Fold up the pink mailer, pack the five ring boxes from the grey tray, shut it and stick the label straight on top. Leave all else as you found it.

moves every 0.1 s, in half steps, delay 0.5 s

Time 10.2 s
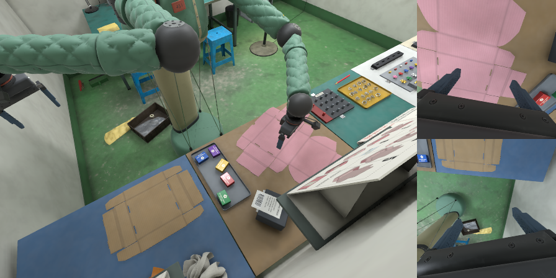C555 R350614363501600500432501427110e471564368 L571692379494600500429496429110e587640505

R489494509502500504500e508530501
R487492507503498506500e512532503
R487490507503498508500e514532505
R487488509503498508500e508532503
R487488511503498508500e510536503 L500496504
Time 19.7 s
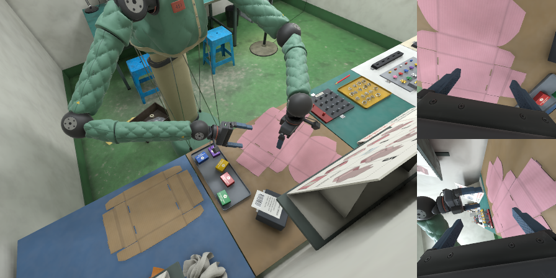C555 R532684384594535500465594493110e352646380 L571692380494600500429496429110e587640505

R528512542522508524500e566498476
R526510542520508524500e566496476
R524508542518508524500e566496478
R520506540516508525500e564492480
R516506539516508525500e563492482
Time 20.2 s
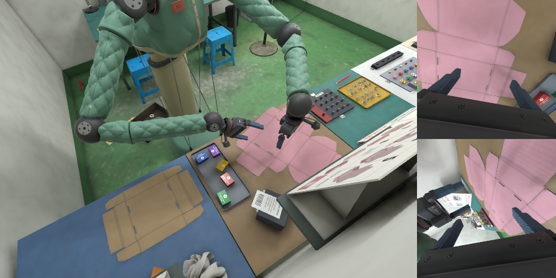C555 R542689391586551504449584517110e364648376 L571692380494600500429496429110e587640505

R513502537514510525500e563490482
R511502535512510523500e561490482
R509500535510508523500e561488482
R507500532508508523500e559486485
R505498530506508524500e559484487
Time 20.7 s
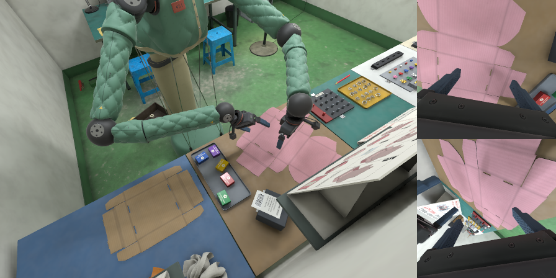C555 R549694401572569508433565536110e381646370 L571692380494600500429496429110e587640505

R502498526506508522500e555484487
R500496526504508522500e551484487
R498494524502510520500e551484489
R498492522502510520500e549482490
R496496520502508520500e547484492
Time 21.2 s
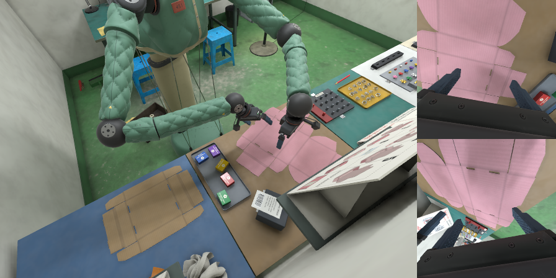C555 R551696408557582510425547547110e394643366 L571692380494600500429496429110e587640505

R495492516500508518500e545482492
R495492514498508518500e543482492
R493492515498508518500e544484494
R493490513497508516500e540482494
R493490511497508514500e536482495
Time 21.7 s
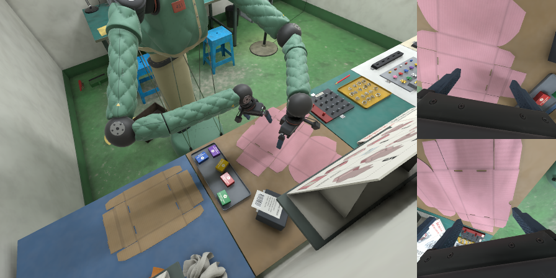C555 R551696413542590508422531554110e405638363 L571692380494600500429496429110e587640505

R493490511497506514500e536484495
R493490511495506514500e536484495
R493490509495506512500e534484497
R495488507495506511500e528486497
R493490507495506511500e526488498
